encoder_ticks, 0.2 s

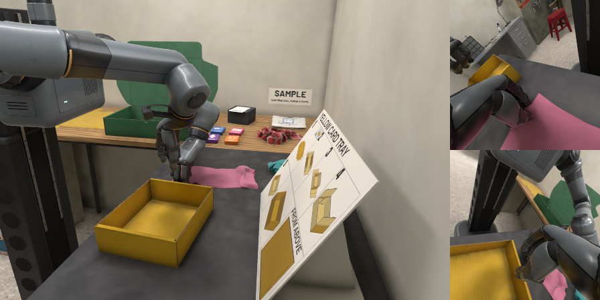R joints 78 75 -77 116 132 -70 -79, 434 -135 148, 0 0 -100, -60 80 0, 35, tips 17 21 124, 26 72 125, 6 72 125, -15 73 121. L joints 53 50 -68 114 94 -60 -50, 422 14 17, 0 3 -100, 40 91 3, 10, tips 17 -34 124, 25 -60 126, 6 -60 125, -14 -58 121. Torso joints 634. Base. Camera 681 -813 444, -14 92 -35, 99 16 1
2938,2898,1168,3370,3548,1248,1147,35,17,21,124,26,72,125,6,72,125,-15,73,121,2649,2619,1271,3342,3113,1367,1480,10,17,-34,124,25,-60,126,6,-60,125,-14,-58,121,634,0,0,2048

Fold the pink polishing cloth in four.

2938,2896,1168,3368,3548,1247,1148,35,16,21,123,26,72,125,6,71,124,-15,73,121,2646,2622,1271,3339,3115,1366,1472,0,17,-39,124,24,-52,125,6,-55,125,-13,-52,121,633,0,0,2048
